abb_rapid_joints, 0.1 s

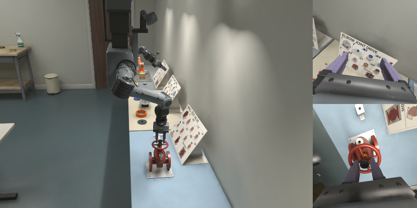R joints 47 101 -73 131 -66 -11 -142, 242 -453 1029, 0 0 -100, 99 -15 0, 34. L joints -44 55 63 133 -69 -33 -71, 393 546 1209, 72 26 -64, 34 -94 0, 94. Torso joints 564. Base. Camera 44 -1689 1856, 12 90 -42, 99 -12 3
T_ROB_R: MoveAbsJ [47.1,100.7,-73.4,131.3,-65.5,-10.7,-142.2], vmax, fine, tool0;
T_ROB_R: g_MoveTo 33.7;
T_ROB_L: MoveAbsJ [-43.9,55.4,63.2,133.3,-68.9,-33.3,-71.4], vmax, fine, tool0;
T_ROB_L: g_MoveTo 94.0;
Set_torso [564.4];
Set_base [0.0,0.0,0.0];

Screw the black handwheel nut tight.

T_ROB_R: MoveAbsJ [47.1,100.7,-73.4,131.3,-65.5,-10.7,-142.1], vmax, fine, tool0;
T_ROB_R: g_MoveTo 18.7;
Set_base [-0.1,0.2,0.0];
